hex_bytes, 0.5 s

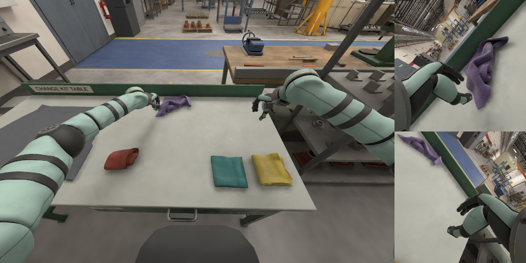R 253 366 415, 0 100 0, -17 0 98, 40, tips 13 13 104, 18 65 105, 4 66 105. L -231 473 601, 2 97 24, -7 24 -97, 34, tips 13 -17 104, 17 -63 105, 3 -64 105. Base. Head 0 42. Camera 751, 0 76 65, 100 0 0

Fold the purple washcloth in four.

7FB7FF80180080080081A8008008008008008008008008008087E3A547818058308E9800800800800800800800800800800800800800800
